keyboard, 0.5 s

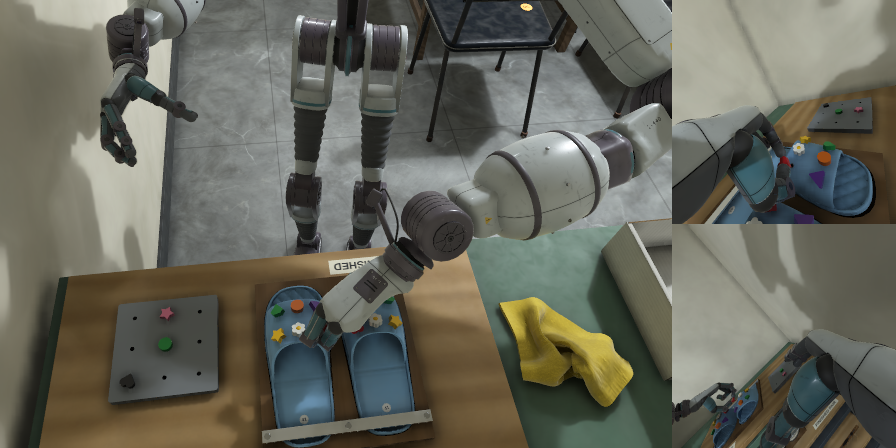R -300 715 679, 75 25 -61, -61 -9 -79, 119, tips 21 -14 152, 30 130 154, 6 130 155. L 13 780 317, -32 94 -11, 60 30 74, 5, tips 24 -38 133, 27 -73 136, 9 -55 79. Base. Camera 875, 3 83 56, 100 -4 0

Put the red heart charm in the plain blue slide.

L> a3 f2 w2 i2 q3 l1 x5
